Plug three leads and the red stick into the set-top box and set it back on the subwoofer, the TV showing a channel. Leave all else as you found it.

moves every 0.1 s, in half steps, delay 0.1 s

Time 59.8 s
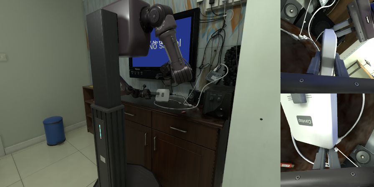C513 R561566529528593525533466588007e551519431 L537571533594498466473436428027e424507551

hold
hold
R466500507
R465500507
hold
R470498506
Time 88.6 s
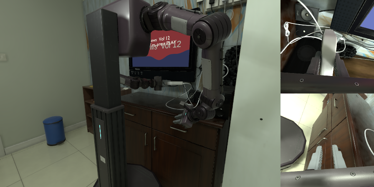C513 R548589442457550575544439566021e555480371 L557546526596504527501401513027e420520526

R498498501 L503490497518496498500
L499492498510498499500
hold
hold
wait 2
B499498501
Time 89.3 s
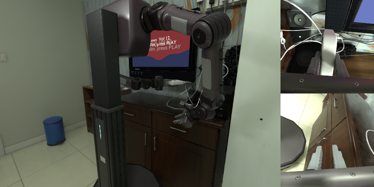C513 R548589442457550575544439566021e555480371 L558544526595500531500400500027e423521524

B498493503
B496485505
B494476508
B491468510
B489461512
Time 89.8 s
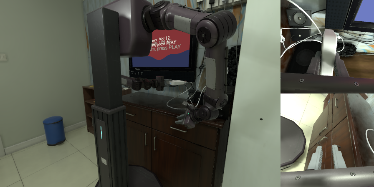C513 R551589439456550574543439567021e560480367 L560544523595500532500400500027e426521518

B488456514
B488452517
B487448518
B486445518
B485444519
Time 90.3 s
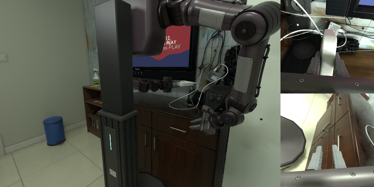C513 R568589422452550572539439569021e580480352 L572544507593500538500400500027e438521495

B485444519
B485445518
B486447517
B487451517
B488455516
